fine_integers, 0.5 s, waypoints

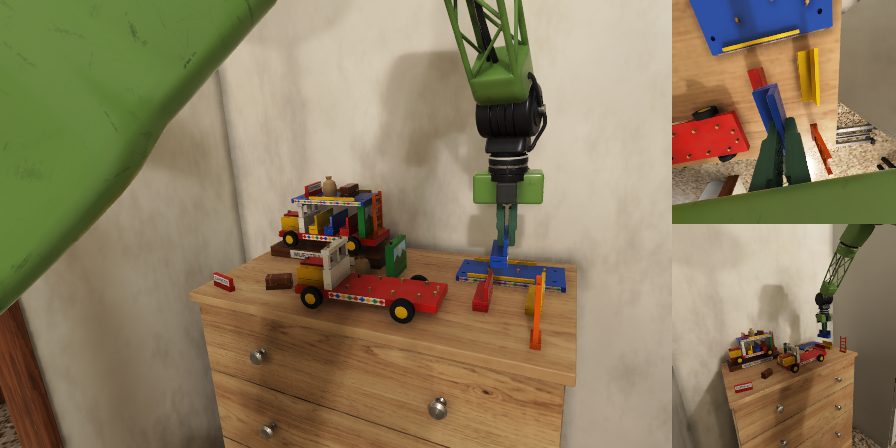R 915 -144 124, 0 -1 -100, 10 -100 1, 6. Base. Camera 148 -239 391, 83 49 -27, 49 -87 -8
91521,-14388,12408,31277,1554,68,580,0,0,0

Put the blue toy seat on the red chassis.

86019,5042,10294,31332,1020,-16,3,-2,-3,-1
